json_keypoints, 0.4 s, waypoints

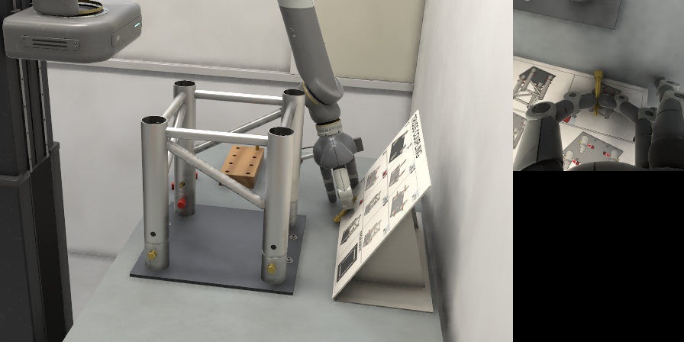R 656 120 45, 31 -14 -94, -9 98 -18, 2, tips 0 -16 158, 30 102 173, 0 10 160, -30 108 170. Base. Camera 629 -1359 775, -12 91 -41, 99 15 4
{"arm": {"points": [618.9, 137.0, 157.6, 657.2, 108.9, 46.8, 655.2, 130.4, 42.9], "thumb": [0.0, -15.7, 157.7], "index": [30.3, 102.2, 172.8], "middle": [0.0, 9.6, 160.4], "ring": [-30.3, 107.8, 170.4]}, "base": [0.0, 0.0, 0.000]}

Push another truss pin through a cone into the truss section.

{"arm": {"points": [616.4, 142.8, 174.9, 654.6, 115.6, 64.0, 652.7, 135.4, 60.3], "thumb": [0.0, -10.0, 155.3], "index": [30.3, 96.2, 175.8], "middle": [0.0, 0.7, 155.6], "ring": [-30.3, 106.9, 171.0]}}
